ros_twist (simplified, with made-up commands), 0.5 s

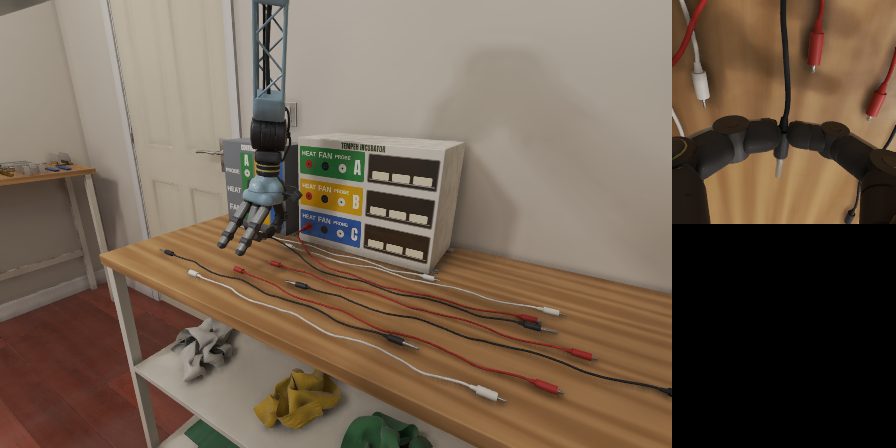R 659 272 881, -3 7 -100, -100 -3 2, 3, tips 0 -15 157, 30 126 156, 0 12 159, -30 126 156. Camera 39 -326 1222, 81 49 -33, 53 -85 3

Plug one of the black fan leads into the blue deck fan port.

twist: {linear: {x: 0.029, y: -0.070, z: 0.025}, angular: {x: 0.07, y: 0.23, z: -1.15}}
gripper: {position: 0.000}
thumb: {thumb_x: 0.000, thumb_y: 0.000, thumb_z: 0.000}
index: {index_x: 0.000, index_y: 0.000, index_z: 0.000}
middle: {middle_x: 0.000, middle_y: 0.000, middle_z: 0.000}
ring: {ring_x: 0.000, ring_y: 0.000, ring_z: 0.000}
